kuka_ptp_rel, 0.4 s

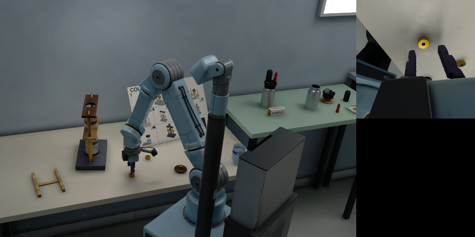R joints 4 31 7 130 -17 23 -54, 443 10 55, 0 0 -100, 87 -50 0, 42. Torso joints 417. Base. Camera -627 1089 1159, 54 -69 -49, -76 -64 6

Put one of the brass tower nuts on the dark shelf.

PTP_REL {A1 0.09, A2 0.30, A3 -0.10, A4 0.03, A5 -0.03, A6 -0.37, A7 0.04}
